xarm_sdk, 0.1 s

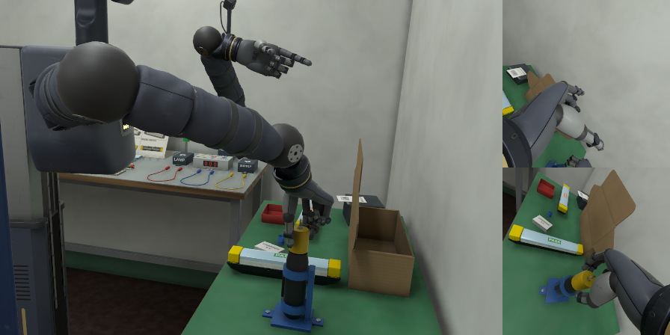R 513 -260 182, 0 0 -100, 65 76 0, 44, tips 15 17 124, 24 76 125, 7 77 125, -10 40 66, -21 39 60. L 502 -9 517, 56 -81 -14, -80 -58 17, 72, tips 15 12 123, 16 -105 124, 6 -43 75, -10 -40 66, -21 -39 60. Base. Camera 373 -1054 516, 5 97 -24, 100 -4 5
right.set_servo_cartesian([513.5, -259.9, 182.4, 179.9, 0.1, 139.4])
right.set_gripper_position(389)
right.move_thumb(15.0, 17.4, 124.1)
right.move_index(23.8, 76.1, 124.9)
right.move_middle(6.7, 76.6, 125.3)
right.move_ring(-9.8, 40.3, 66.1)
right.move_little(-21.2, 38.7, 59.7)
left.set_servo_cartesian([502.0, -9.1, 517.0, 128.7, -77.5, -3.4])
left.set_gripper_position(634)
left.move_thumb(15.1, 12.3, 123.0)
left.move_index(15.5, -105.5, 123.8)
left.move_middle(6.1, -43.1, 74.9)
left.move_ring(-10.1, -40.4, 65.9)
left.move_little(-21.4, -39.4, 60.0)
base.move(0.0, 0.0, 0.0)

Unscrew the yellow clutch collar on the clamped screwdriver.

right.set_servo_cartesian([513.6, -259.7, 182.5, 179.9, 0.1, 139.5])
right.set_gripper_position(365)
right.move_thumb(15.0, 19.4, 124.1)
right.move_index(23.7, 74.1, 124.9)
right.move_middle(6.7, 73.6, 125.3)
right.move_ring(-9.8, 40.4, 65.7)
right.move_little(-20.9, 38.7, 59.7)
left.set_servo_cartesian([502.0, -9.0, 517.0, 128.6, -77.5, -3.3])
left.set_gripper_position(631)
left.move_thumb(15.0, 12.0, 123.1)
left.move_index(15.4, -105.6, 124.0)
left.move_middle(5.9, -43.4, 75.3)
left.move_ring(-10.0, -40.3, 66.5)
left.move_little(-21.2, -39.4, 60.0)
base.move(0.1, 0.0, 0.0)
